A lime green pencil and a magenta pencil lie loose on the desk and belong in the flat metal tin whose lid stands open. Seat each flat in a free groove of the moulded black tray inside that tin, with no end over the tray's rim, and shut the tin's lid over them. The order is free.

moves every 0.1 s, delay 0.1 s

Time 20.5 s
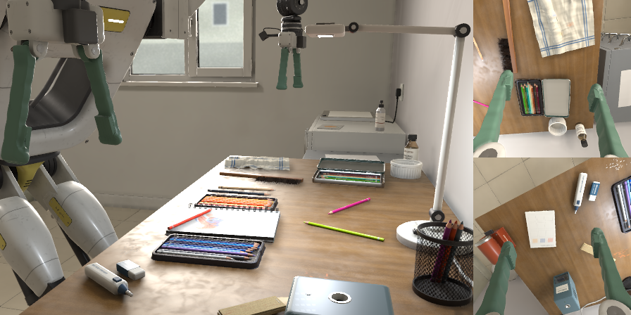C512 R448527378500600500547500589124e382416372 L537518609500600500547500588124e479413646

hold
R500497500 L500497500
R500490500e500488503 L500491500e500499505
R500482500e500478505 L500482500e501495508
R501475500e499473506 L500476500e500488506
R500475500500500500500e498475506 L500476500500500500500e499485504
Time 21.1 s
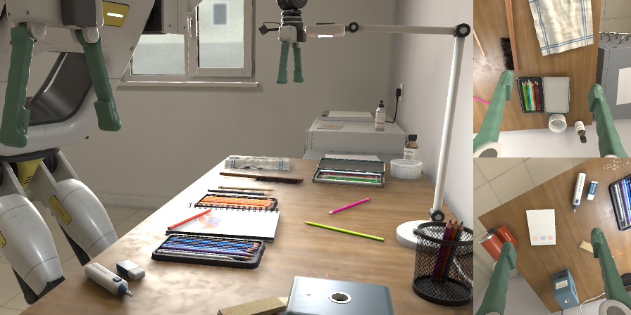C512 R448519378500600500547500589124e381408374 L537511609500600500547500588124e479411649

R500478500e499477504 L500478500e499485503
R500480500e499478504 L500479500500500500500e500484503
R500480500e500478503 L501480500e501484502
R500479500e500477504 L500480500e501483501
R500481500e501478503 L500481500e502483501
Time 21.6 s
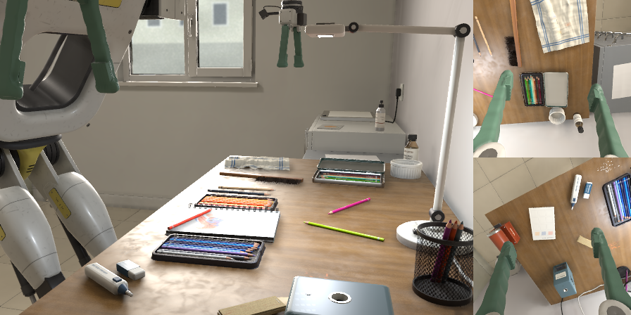C512 R448507377501600500546500589124e381396376 L537499609501600500547500588124e479402650

R499487500e503481502 L500486500e504485502
R500495500e504488500 L500494500e504493501
R500501500 Le503499501
L500502500500500501500
hold
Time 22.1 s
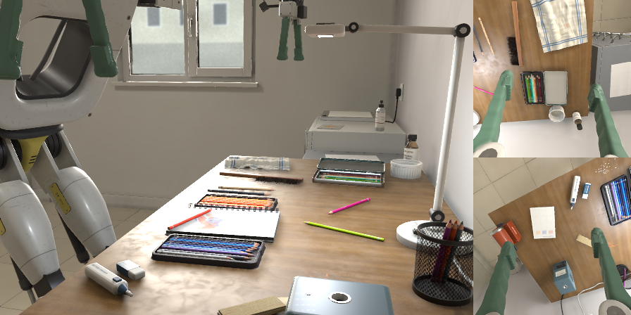C512 R448505377500600500546500589124e382391376 L537496609500600500547500588124e480398650

R500498500500500500500
L500499500500500499497
L504504495498500498500e499503503
L510511488494500496489e499506505
L516520480489499494500e500517511
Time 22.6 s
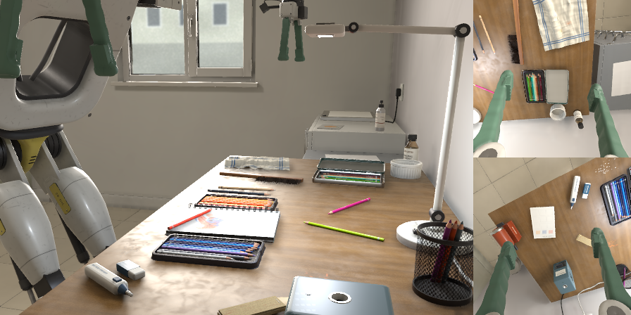C512 R448504377500600500546500589124e382391377 L539498607503600496547502588114e480399651

L521526472486499491491
L522530467484498490500
L522531464484498489491
L520532462484497488500
L518531459485497488489
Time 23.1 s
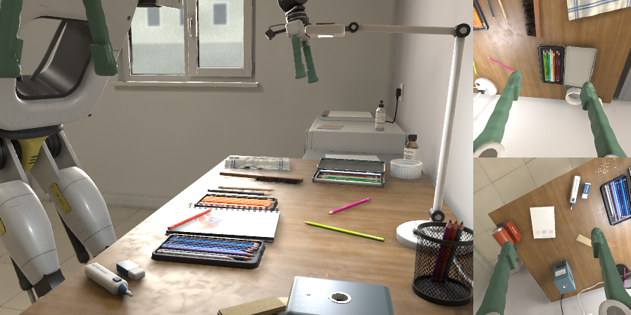C512 R448504378500600500546500589124e382391377 L551514590521593471545517587097e481422661

L514526465488497490500
L509518474492497493500
L507513479494498494500
L505512482495498495500e499547503
L505513482495498495489e497554502
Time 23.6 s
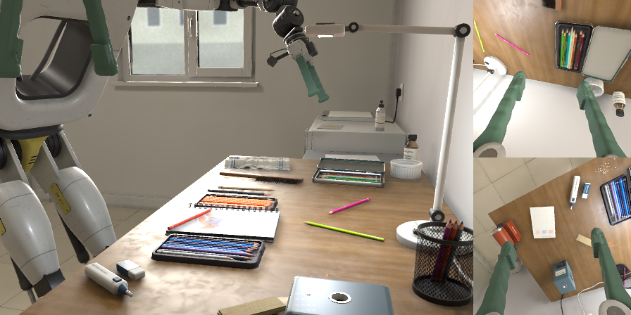C512 R448504377500600500546500589124e382391377 L556524576535584459544524586087e482445664

L506517475494497494500
L505524464493495492485
L504528455492494490500
L501529453493492490483
L498529454494491492500
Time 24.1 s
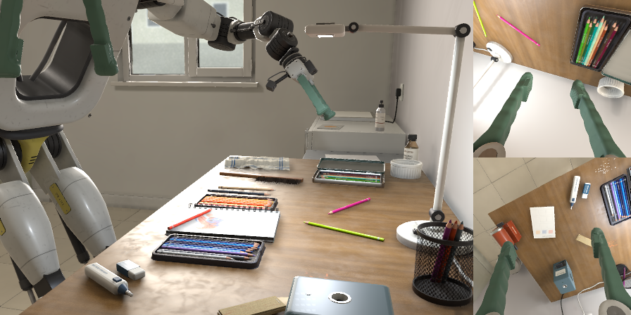C512 R448504377500600500546500589124e382391377 L559537557551573454540528587057e481479657

L496528454495490493481
L495527455496488494500
L493527455497487496479
L491527456499485499500
L491527457500483502488e492544446
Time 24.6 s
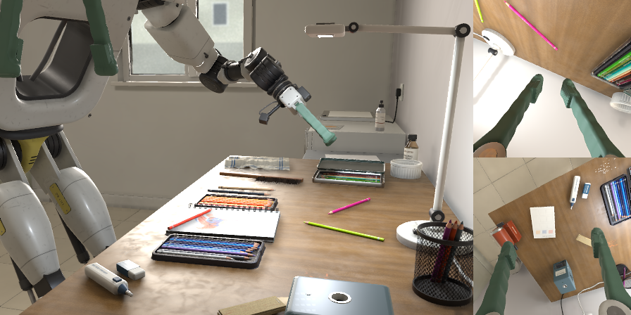C512 R448504378500600500546500589124e382391377 L557551532566565462523530593023e476513635

L492525461500483505500e500532447
L493523468500484508500e504523448
L496520474501484510500
L499516479501485511500
L501515483501486513500
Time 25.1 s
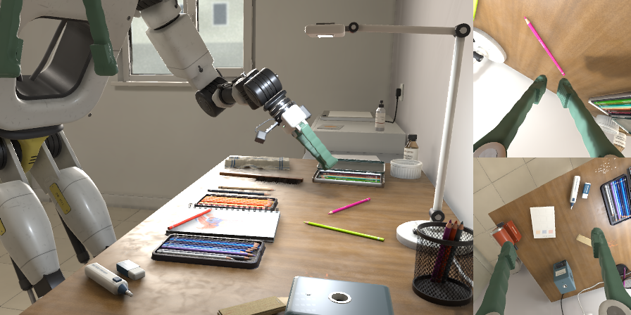C512 R448504378500600500546500589124e382391377 L555563515563576482490531595019e476527606

L502514486501487514500
L503512487501487514500
L505511490501487514500
L506511492500488514500
L507510494500489515500
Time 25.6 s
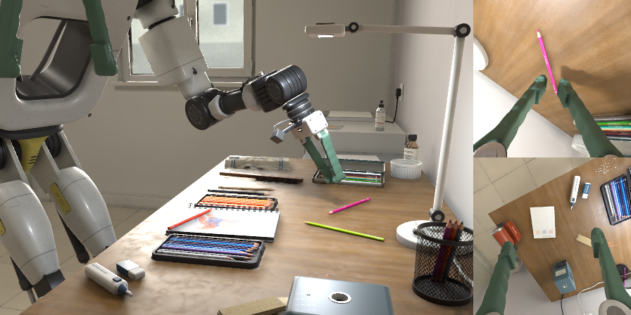C512 R448504377500600500546500589124e382391377 L557570508543590495460524589019e472532577

L507509495500489515500
L508508496501489515500
L509509497501490516500
L510508497500490516500
L509507498500490515500
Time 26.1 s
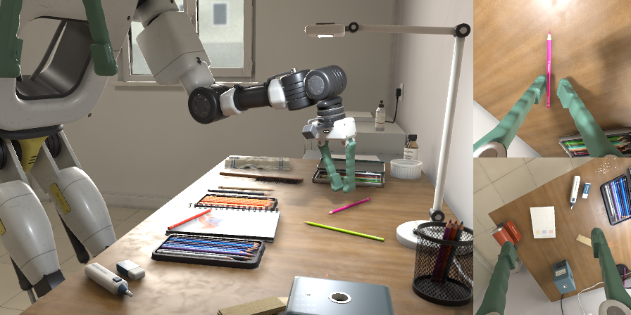C512 R448504377500600500546500589124e382391377 L562575506514599500439509578019e480523556

L509506498500491514500
L507504499500494510500
hold
L500500500
hold
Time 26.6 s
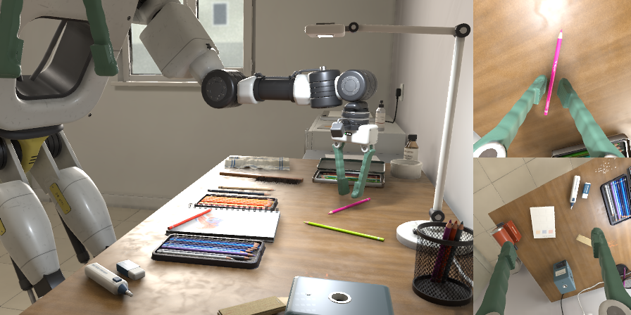C512 R448504377500600500546500589124e382391377 L564577506499600500431499573019e488516550

hold
L501504501
L501511501500500500491
L500514501
L500512500
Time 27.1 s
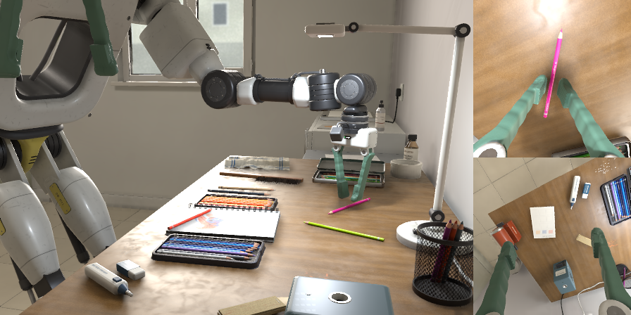C512 R448504377500600500546500589124e382391377 L564580506500600500431500573011e488516550

L500511500
L500510500
L500507501
hold
hold
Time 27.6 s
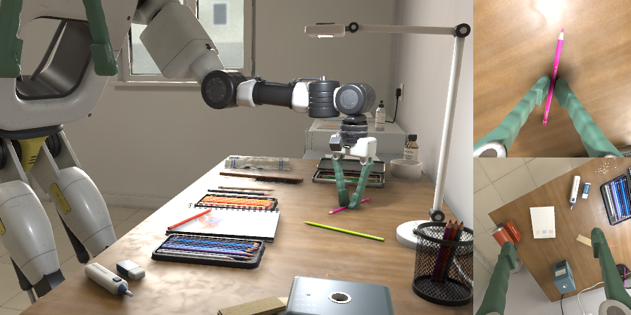C512 R448504377500600500546500589124e382391377 L564584506500600500431500573009e488516551

L500502500500500500497
hold
hold
hold
hold
hold
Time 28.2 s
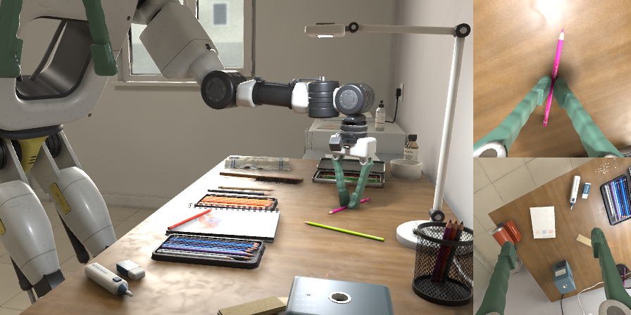C512 R448504377500600500546500589124e382391377 L564584506500600500431500573005e488516551

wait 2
L500491501
L501481503500501500500
R500500500 L505479514501506500500
L507485527502511501500
L510492538502515501500
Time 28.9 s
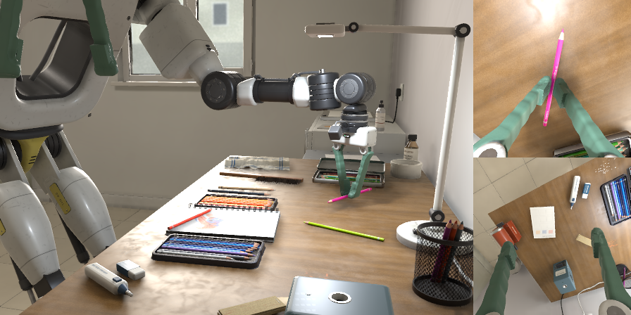C512 R448504377500600500546500589124e382391377 L566577512500600502437499578005e488517553

L511497544502518501500
L512499547503519501500
L512499546503520501500
L512499546503519500500
L512500547503519500500
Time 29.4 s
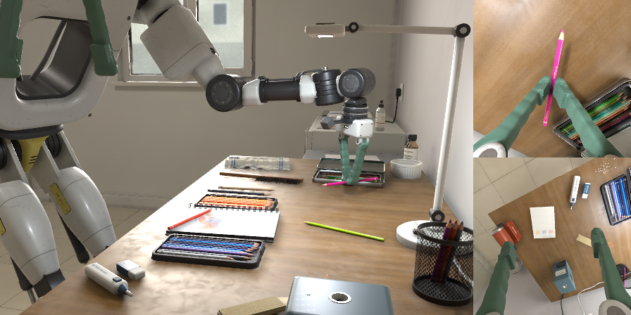C512 R448504377500600500546500589124e382391377 L571576537500600506468494595005e489519564

L512499547503519501500
L512499547503519501500
L512499546503519501500
L512499546503519500500e509495521
L513499546503519500500e510494522
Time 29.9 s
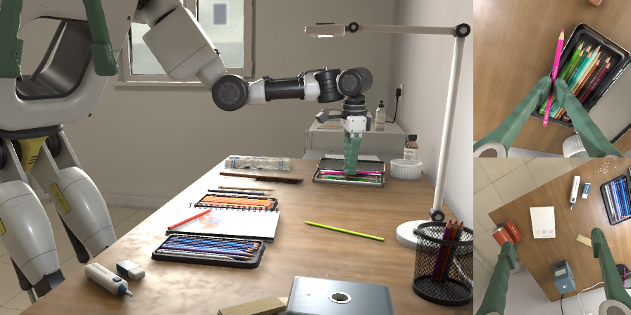C512 R448504377500600500546500589124e382391377 L577575562502599511504489599005e492519575

L512499544503518501500
L509499537503515501500
L507499526502511500500
L503500514
hold
